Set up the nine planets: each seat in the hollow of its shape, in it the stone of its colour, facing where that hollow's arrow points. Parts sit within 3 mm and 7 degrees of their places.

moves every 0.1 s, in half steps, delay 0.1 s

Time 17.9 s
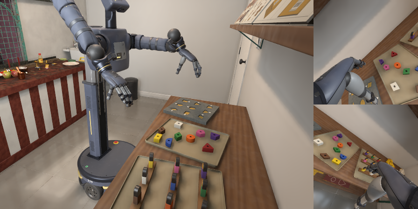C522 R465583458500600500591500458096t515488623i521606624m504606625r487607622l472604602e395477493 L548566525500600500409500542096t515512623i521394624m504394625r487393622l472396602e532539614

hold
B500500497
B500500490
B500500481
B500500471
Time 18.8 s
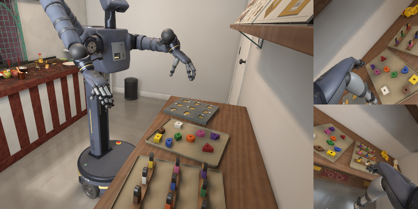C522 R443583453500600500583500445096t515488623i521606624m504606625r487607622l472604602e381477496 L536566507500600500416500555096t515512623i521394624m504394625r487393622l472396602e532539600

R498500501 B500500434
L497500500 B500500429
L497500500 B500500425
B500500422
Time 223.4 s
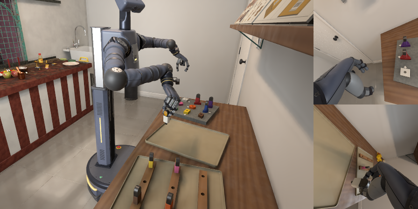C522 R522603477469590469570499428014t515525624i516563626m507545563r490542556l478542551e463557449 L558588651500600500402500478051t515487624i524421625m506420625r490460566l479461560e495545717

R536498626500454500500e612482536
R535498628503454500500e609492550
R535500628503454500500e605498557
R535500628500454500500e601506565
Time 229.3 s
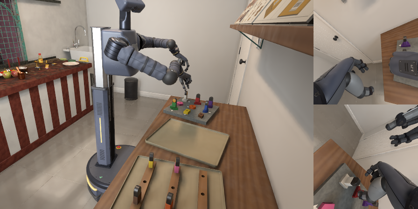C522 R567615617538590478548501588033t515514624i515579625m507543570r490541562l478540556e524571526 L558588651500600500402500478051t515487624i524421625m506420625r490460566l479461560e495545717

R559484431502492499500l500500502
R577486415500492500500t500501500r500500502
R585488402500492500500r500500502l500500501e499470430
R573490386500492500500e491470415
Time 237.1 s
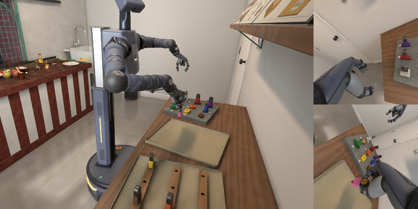C522 R543618529541590485535500594012t515529624i515566625m507545563r490543556l478542551e469566453 L558588651500600500402500478051t515487624i524421625m506420625r490460566l479461560e495545717

R513474604500508500500
R512456599500508500500
R510442593500508500500
R510438589499506498500
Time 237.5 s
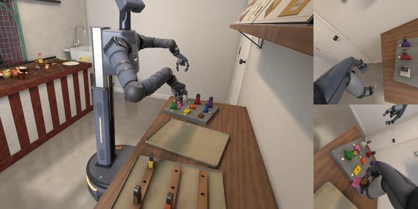C522 R546612549540590483540500592012t515529624i515566625m507545563r490543556l478542551e484575463 L558588651500600500402500478051t515487624i524421625m506420625r490460566l479461560e495545717

R511442591499506498500e593508581
R514462598500506500500e588506592
R514484606500508500500e578512602
R513508607500508500500
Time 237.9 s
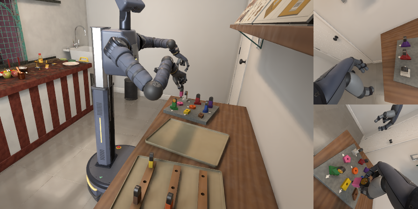C522 R549601569539590481544500590012t515529624i515566625m507545563r490543556l478542551e504578482 L558588651500600500402500478051t515487624i524421625m506420625r490460566l479461560e495545717

R512526602502506499500
R510546589502506499500
R507560571
R504560546500502500500
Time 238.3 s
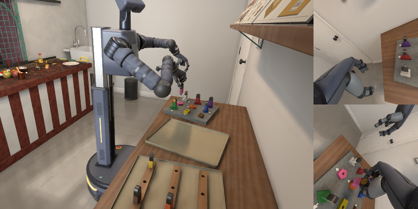C522 R552608594538590478550500587012t515529624i515566625m507545563r490543556l478542551e514585507 L558588651500600500402500478051t515487624i524421625m506420625r490460566l479461560e495545717

R502550523
R500534507502500499500
R500518500
hold
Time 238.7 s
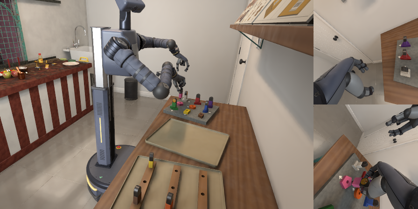C522 R552617599538590478551500586012t515529624i515566625m507545563r490543556l478542551e512588510 L558588651500600500402500478051t515487624i524421625m506420625r490460566l479461560e495545717

hold
hold
hold
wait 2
R500510500500502500500
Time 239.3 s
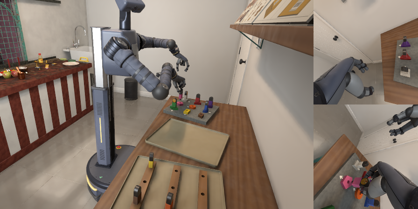C522 R552617598538590478550500586012t515529624i515566625m507545563r490543556l478542551e512588510 L558588651500600500402500478051t515487624i524421625m506420625r490460566l479461560e495545717

R502518499
R502520499
R500520500
R500518500
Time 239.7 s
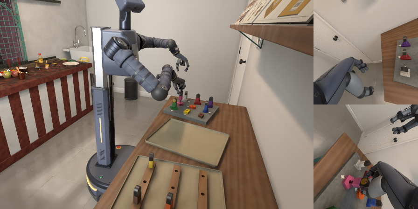C522 R553621598537590478551500586012t515529624i515566625m507545563r490543556l478542551e511590510 L558588651500600500402500478051t515487624i524421625m506420625r490460566l479461560e495545717

R500514500
R500510500
R500510500
R500510500
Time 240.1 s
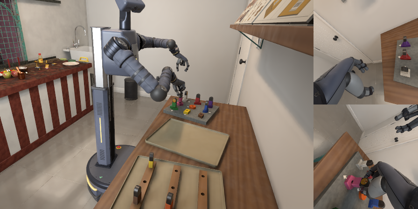C522 R553625598537590478551500586012t515529624i515566625m507545563r490543556l478542551e509591510 L558588651500600500402500478051t515487624i524421625m506420625r490460566l479461560e495545717

R499510498
R499508498
R500506500
hold
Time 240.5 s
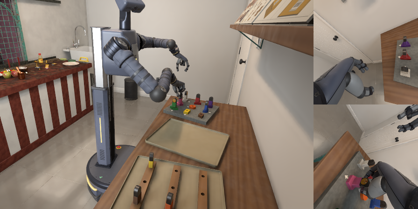C522 R553626598537590478551500586012t515529624i515566625m507545563r490543556l478542551e509592509 L558588651500600500402500478051t515487624i524421625m506420625r490460566l479461560e495545717

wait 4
Rt500507498i501492498
R500500500t500499500i500499500
R500498500t500499500i500502500
R502496499t500498500i500503500
R502486499t500497500i500504500e509490499
R499474498t500491500i500508500m500499503r500499502l500499501e512486499
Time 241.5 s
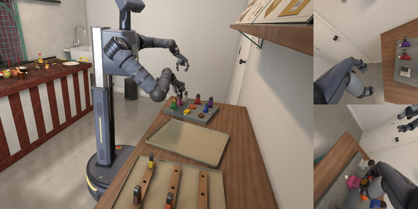C522 R553626598537590478551500586016t515526624i515569625m507545563r490543556l478542551e509591509 L558588651500600500402500478051t515487624i524421625m506420625r490460566l479461560e495545717

R499460498t500488500i500509500m500499507r500496504l501497503e514482502
R500448497500502500500t500491500i500507500m500499508r500499505l501498505
R501456484500510500500i500504500m499500506r500499503
R506472471500520500500m499500505r500500506l500500502
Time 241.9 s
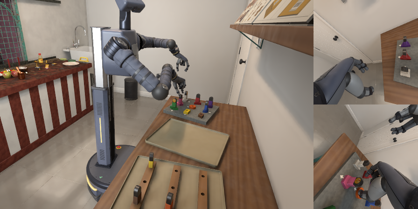C522 R553616598537590478553499585031t515515624i515578625m507543570r490541560l479539555e512588509 L558588651500600500402500478051t515487624i524421625m506420625r490460566l479461560e495545717

R527484456498534501500l500500502
R544488444498546501500r500499504
R548496429500552500500r500500502l501500502
R543506415500556500500l501500502
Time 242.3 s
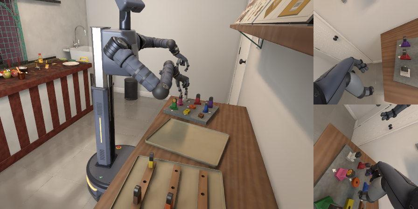C522 R559613586529590468574500567032t515514624i515579625m506543574r490540565l478539557e511588508 L558588651500600500402500478051t515487624i524421625m506420625r490460566l479461560e495545717

R532518401497556500500e486506473
R523524388497556500500l500500502e480506462
R515516376499556498500m500500501l500500501e475506454
R511506371499554498500e474502450
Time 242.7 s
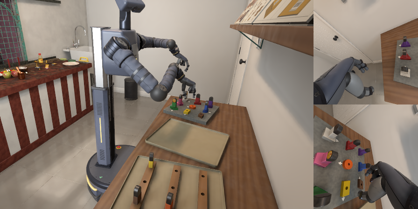C522 R565617563512590459596500529032t515514624i515579625m506543574r490540566l479539559e507589500 L558588651500600500402500478051t515487624i524421625m506420625r490460566l479461560e495545717

R507502369500552500500e473498448
R502500368498550501500e470496448
R497500369498546501500e468494444
R490500369499544498500e464492442
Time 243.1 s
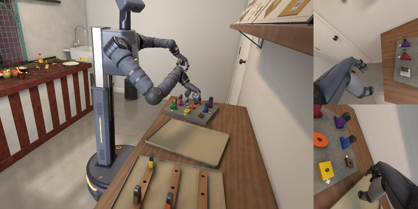C522 R565617534496590457600500490032t515514624i515579625m506543575r490540566l479539560e500589488 L558588651500600500402500478051t515487624i524421625m506420625r490460566l479461560e495545717

R482500368499544498500
R476498370498542501500
R468498373498540501500
R462498375500540500500
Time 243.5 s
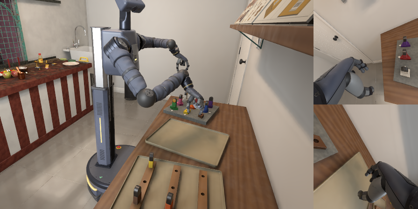C522 R561617508483590460593500462032t515514624i515579625m506543575r490540566l479539560e493587479 L558588651500600500402500478051t515487624i524421625m506420625r490460566l479461560e495545717

R456500377500542500500e446480448
R448500380498540501500e444474449
R441500383498540501500e439476453
R431500387498542501500e436476455
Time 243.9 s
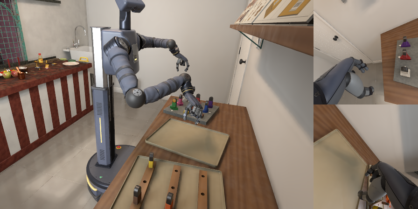C522 R549617478471590468574500433032t515514624i515579625m506543575r490540566l479539560e476582464 L558588651500600500402500478051t515487624i524421625m506420625r490460566l479461560e495545717

R423498393500544500500
R418498396500544500500
R412500401498544501500
R408500406498546501500
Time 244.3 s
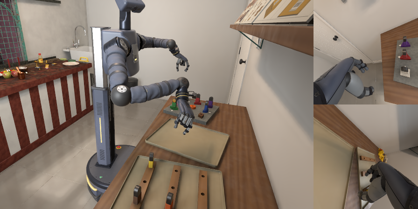C522 R532617454462590480547500412032t515514624i515579625m506543575r490540566l479539560e461575456 L558588651500600500402500478051t515487624i524421625m506420625r490460566l479461560e495545717

R403500409498550501500
R404502411500550500500e440446474
R421506414500548500500e454452481
R442506416498544501500e477468489
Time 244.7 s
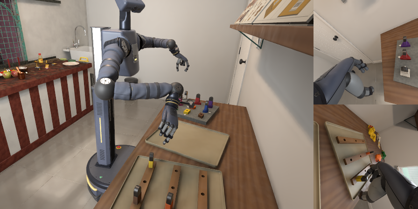C522 R511617435457590495512500401032t515514624i515579625m506543575r490540566l479539560e448565450 L558588651500600500402500478051t515487624i524421625m506420625r490460566l479461560e495545717

R466508436498532501500e493492497
R485510462500518500500e500502500
R496510483500508500500
R498506494
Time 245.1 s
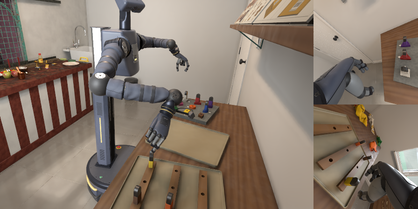C522 R504620423457590504490500400032t515514624i515579625m506543575r490540566l479539560e447564450 L558588651500600500402500478051t515487624i524421625m506420625r490460566l479461560e495545717

R500504500
hold
hold
hold
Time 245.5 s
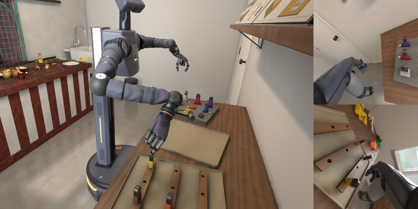C522 R504620423457590504490500400032t515514624i515579625m506543575r490540566l479539560e447564450 L558588651500600500402500478051t515487624i524421625m506420625r490460566l479461560e495545717

hold
R500508503500498500500t500505500i500495500
R501518504
R503528505500498500500t500505500i500495500
R502532503t500504500i500495500
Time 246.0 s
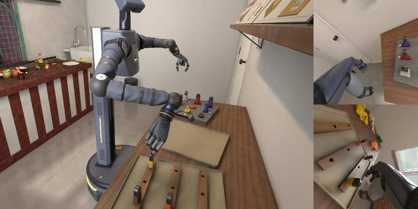C522 R504624424457590504491500400026t515519624i515575625m506543574r490540566l479539560e448566451 L558588651500600500402500478051t515487624i524421625m506420625r490460566l479461560e495545717

R501530502t500504500i500495500
R500526500t500504500i500495500
R500518500500498500500t500504500i500495500
R498512501t500505500i500495500
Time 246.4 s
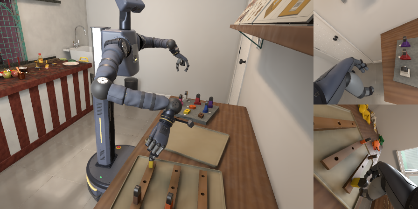C522 R504629424457590503492500400019t515523625i515570625m506543574r490540566l479539560e448568452 L558588651500600500402500478051t515487624i524421625m506420625r490460566l479461560e495545717

Rt500505500i500495500
R500502500t500505500i500495500
Rt500502500i500499500
Rt501505498i501494498m500500499r500500499
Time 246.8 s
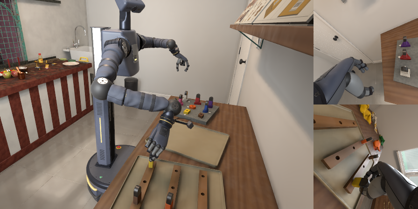C522 R504630424457590503492500400013t515527625i515567626m506543574r490540566l479539560e448569452 L558588651500600500402500478051t515487624i524421625m506420625r490460566l479461560e495545717

Rt501511497i501487496m500500497r500500497l500500498
Rt501515496i502483495l501500497
R500498500m500500497r500500497
R500490500t501516496m500500497r500500497l501501497
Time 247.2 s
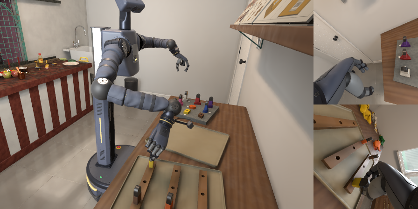C522 R504630424457590503492500400012t515527624i515565625m506543572r490540563l479539557e448569452 L558588651500600500402500478051t515487624i524421625m506420625r490460566l479461560e495545717

R500478500500502500500i502486496m500500497r500500497
R501466502m500500497r500500497l500500498
R503462508500498500500m500500497r500500497l500500498
R509470523500494500500
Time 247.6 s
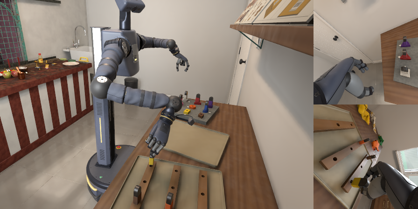C522 R505624424457590503492500400012t515528624i515565625m506544568r490540560l479540554e448566451 L558588651500600500402500478051t515487624i524421625m506420625r490460566l479461560e495545717

R518482542500492500500m500500497r500501497l500501498
R528488566500486500500
R535490583500482500500m500500497l500501498e527516507
R539492588500480500500e540488498
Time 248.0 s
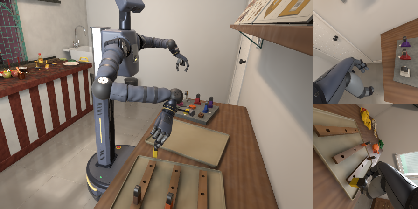C522 R509621435457590499501500400011t515529624i515565625m506544565r490541557l478540552e449568452 L558588651500600500402500478051t515487624i524421625m506420625r490460566l479461560e495545717

R537490586500480500500i502485496m500501498r499501499l500501499e550464491
R533490584501482502500e557456491
R535492586501482502500e564458496
R537492589503480500500e571462503
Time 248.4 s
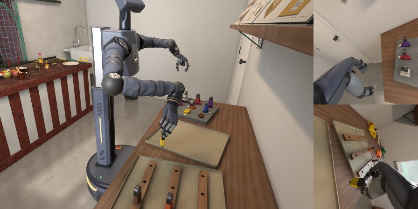C522 R518619457457590492518499402011t515529624i515565625m506545563r490542556l478542551e464561451 L558588651500600500402500478051t515487624i524421625m506420625r490460566l479461560e495545717

R539494595502480499500e580466512
R540498597500478500500e586472520
R540498597501478502500e586478527
R540498597501478502500e587482536
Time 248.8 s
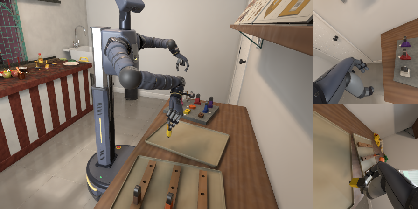C522 R527618478459590485534500406011t515529624i515565625m506545562r490542556l478542551e482555455 L558588651500600500402500478051t515487624i524421625m506420625r490460566l479461560e495545717

R540498597500478500500e587482543
R538498598502478499500e583488551
R538498598503480500500e581488558
R540500597501480502500e585470567
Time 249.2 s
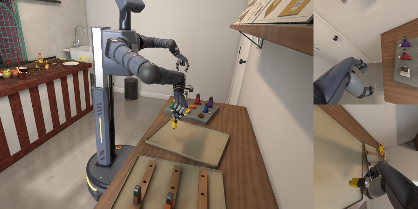C522 R536618499462590478549500413011t515529624i515565625m506545562r490542556l478542551e501552466 L558588651500600500402500478051t515487624i524421625m506420625r490460566l479461560e495545717

R540500597500478500500e585458577
R540496597502478499500e578452584
R538494598502478499500e570450590
R538494598500478500500e558472591
